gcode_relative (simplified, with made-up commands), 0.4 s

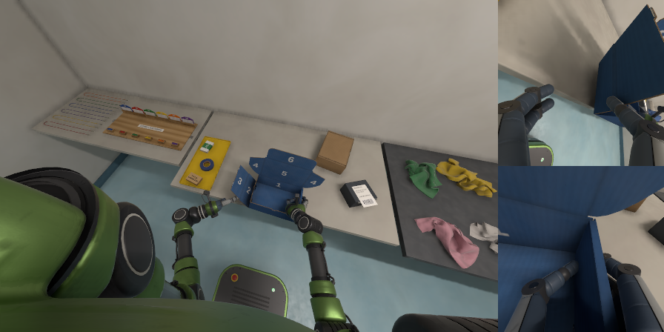R 549 -127 830, 80 -16 -58, 0 -96 26, 4, tips 0 -10 145, 12 14 147, -12 7 146. L 439 207 865, 71 -44 -54, 10 -71 70, 77, tips 0 47 146, 12 -47 146, -12 -47 147. Base. Head 15 55. Camera 101 19 1698, 55 15 -82, 26 -97 0

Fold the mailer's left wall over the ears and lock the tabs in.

T1 G91 G1 X0.0 Y0.0 Z0.0 A0.0 B0.0 C0.0 S0.0
T2 G91 G1 X46.6 Y-6.8 Z21.7 A1.6 B-3.4 C-1.0 S81.2
T2 M100 (thumb) 0.0 1.7 -0.9
